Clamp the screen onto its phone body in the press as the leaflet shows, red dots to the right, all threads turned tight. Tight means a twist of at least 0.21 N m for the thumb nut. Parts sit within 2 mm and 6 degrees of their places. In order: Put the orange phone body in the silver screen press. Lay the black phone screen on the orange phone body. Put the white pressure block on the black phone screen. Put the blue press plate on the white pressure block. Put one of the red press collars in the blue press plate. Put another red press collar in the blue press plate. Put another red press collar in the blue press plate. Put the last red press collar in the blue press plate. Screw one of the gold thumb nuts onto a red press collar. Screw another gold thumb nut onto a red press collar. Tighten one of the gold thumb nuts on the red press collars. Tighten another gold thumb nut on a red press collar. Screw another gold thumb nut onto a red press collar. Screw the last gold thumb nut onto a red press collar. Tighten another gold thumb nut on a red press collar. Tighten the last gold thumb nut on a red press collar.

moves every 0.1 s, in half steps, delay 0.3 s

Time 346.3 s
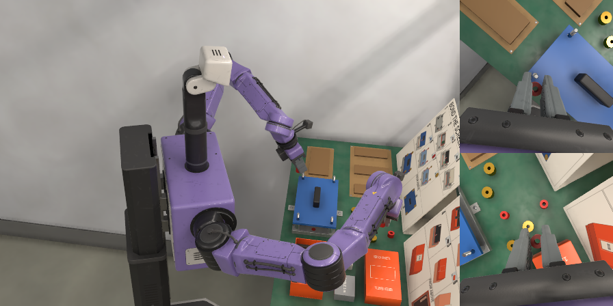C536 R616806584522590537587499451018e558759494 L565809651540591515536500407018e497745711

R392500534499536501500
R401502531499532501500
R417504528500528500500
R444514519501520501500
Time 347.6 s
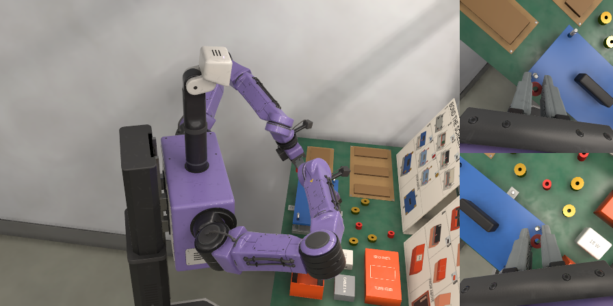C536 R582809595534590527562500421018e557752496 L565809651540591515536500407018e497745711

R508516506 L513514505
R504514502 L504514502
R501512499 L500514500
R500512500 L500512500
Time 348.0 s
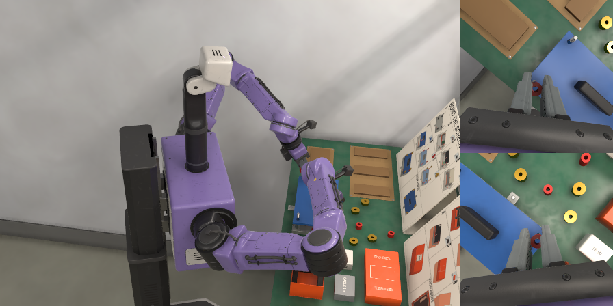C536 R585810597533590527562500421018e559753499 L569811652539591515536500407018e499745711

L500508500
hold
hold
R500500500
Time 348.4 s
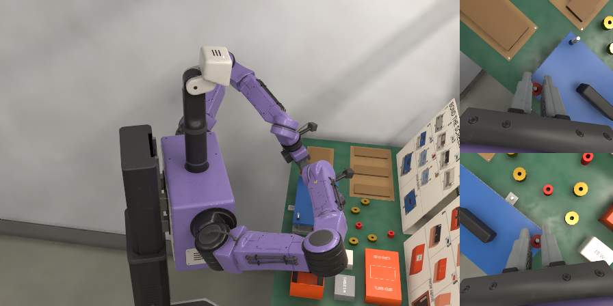C536 R585813597534590527562500421018e559754499 L569813652540591515536500407018e500746711

hold
R500502500 L500502500
R500510500 L500510500
R500520500 L497520500
R500526500 L497526500
R500526500 L499526499
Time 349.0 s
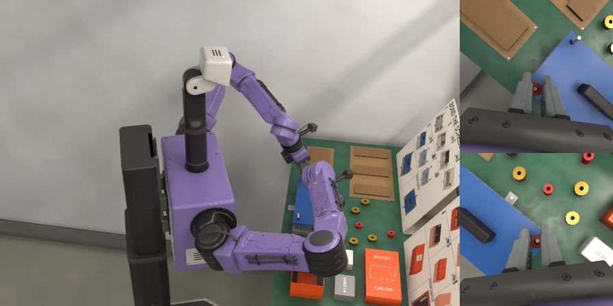C536 R585814597534590527562500421018e559754500 L569814652540591515536500407018e500746711

R500518500 L500520500
hold
hold
hold
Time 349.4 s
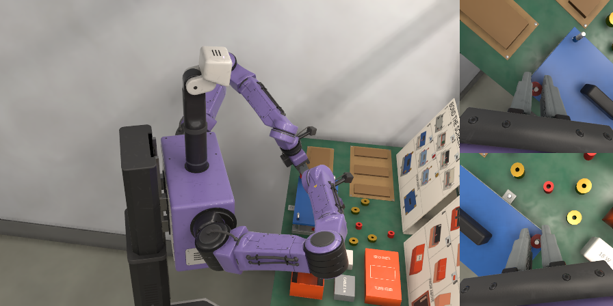C536 R585817597534590527562500421018e560756500 L569817652540590515536500407018e501747711

hold
R500500500499500499515 L500500500500500500516
hold
hold
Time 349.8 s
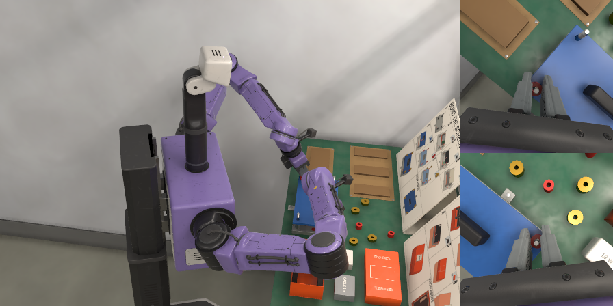C536 R585819597534590527562500421018e560756500 L569819652540590515536500407018e501747711

hold
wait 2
R500486500 L500484500
R500472500 L501466499
R499450496500502500500 L513442488500504500500
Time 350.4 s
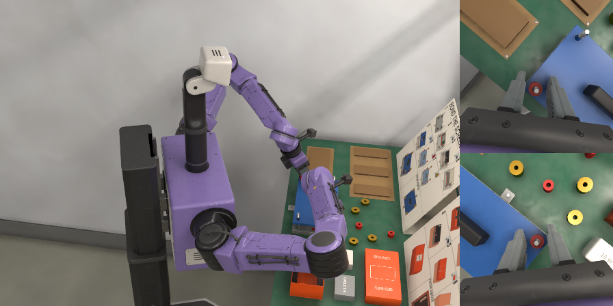C536 R585819597534590526562500421033e560756500 L569819652540591515536500407034e501748711

R498436489 L528432474500510500500
R496426469500508500500 L555446450501518499500
R492426444501512501500 L578468428502524496500
R488436422500516500500 L593488415500528494500
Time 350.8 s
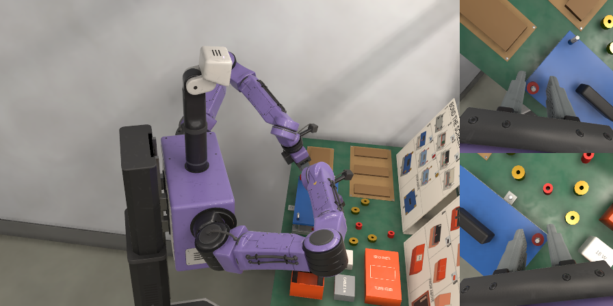C536 R585813597534590526561499421033e559754500 L570812651540590515535500406034e500746711

R485448410500518500500 L599496409500530494500
R485460413500518500500 L599498409500532494500
R488470424500516500500 L599500409500532494500
R490478442500514500500 L597500408497532494500
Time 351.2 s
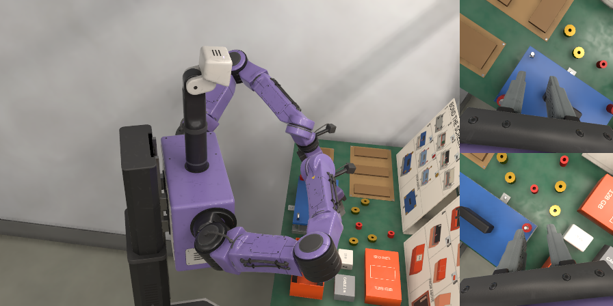C536 R584800587536590524556500417033e553750492 L584806639543590510521500402034e510741702

R493486460 L597500411497532494500
R497492479 L597500411499532493500
L597500411499532493500
R499500499500502500500 L596500409499532493500
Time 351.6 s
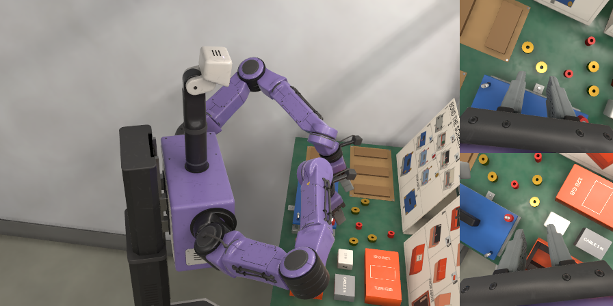C536 R581795574539590521547500412033e545750481 L601806623546589501502500400034e525741689

R500500500 L596502409496532493500
L594512413496532493500
L587526420497528494500
L560552445499520496500
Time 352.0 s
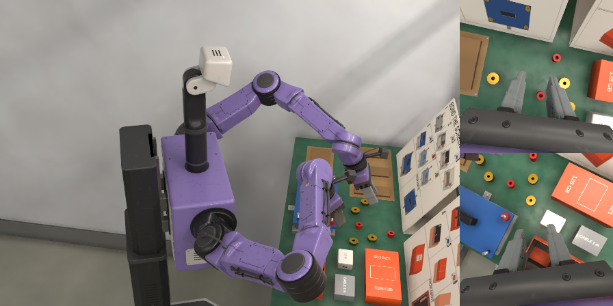C536 R581794572539590521546500411033e543751479 L619806607548587492482500402034e536746676

L534572469499510496500
L513572491499504496500
L503556500
L499532501
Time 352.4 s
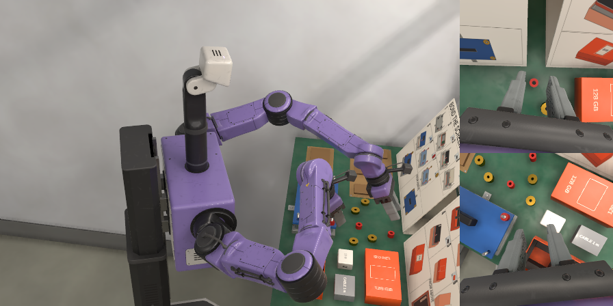C536 R581794572539590521546500411033e543751479 L632812594547586483467500406034e544755661

hold
hold
L501500501
hold
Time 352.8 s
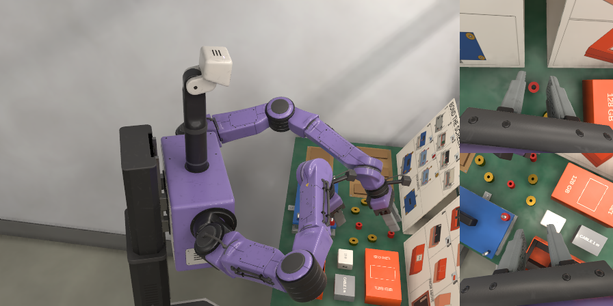C536 R581794572539590521546500411033e543751479 L633821593549586482466500406034e546761660

hold
L499512499
L499524499
L499536499
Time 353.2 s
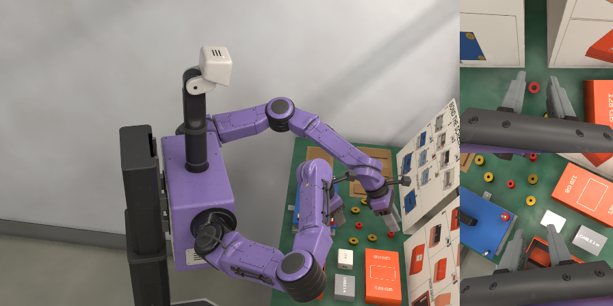C536 R581794572539590521546500411033e543751479 L633821593549586482466500406034e546761660

L500538500
L499534501
L499528501
L499516501
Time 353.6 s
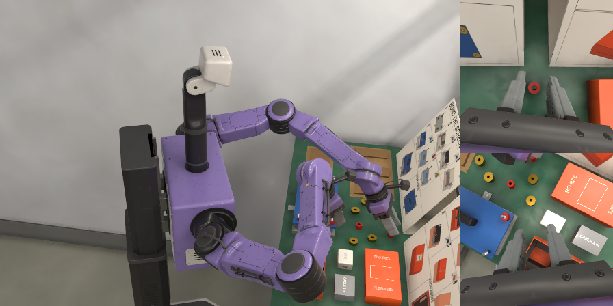C536 R581794572539590521546500411033e543751479 L633825593549586482466500406034e546763660

L500508500
hold
hold
L500500500500500500466
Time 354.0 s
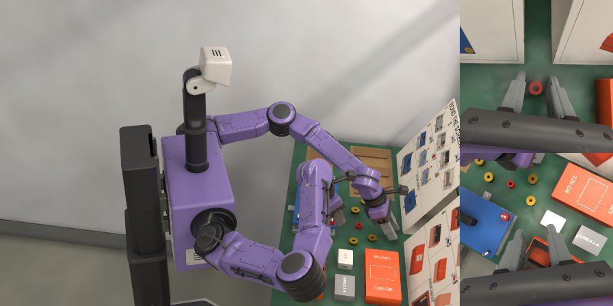C536 R581794572539590521546500411033e543751479 L633830593549586482466500406034e547765660

hold
hold
hold
hold
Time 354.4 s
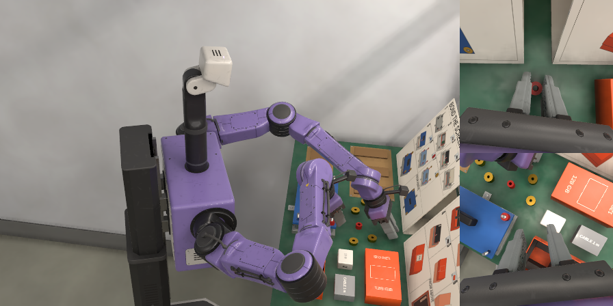C536 R581794572539590521546500411033e543751479 L633830593549586482466500406018e547766660

hold
L500484500
L500466500
L500440500
L499420501
L493402510
L484396521501498501500
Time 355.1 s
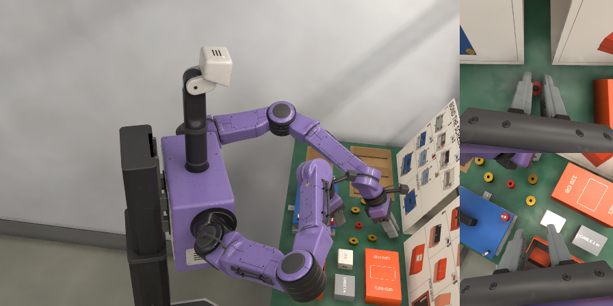C536 R581794572539590521546500411033e543751479 L633828593549586482466500406018e547765660

L463418548501492501500
L442450573500486500500
R508502512 L428480593500484500500e451452597
R520508525499502501500 L421496600500484503500
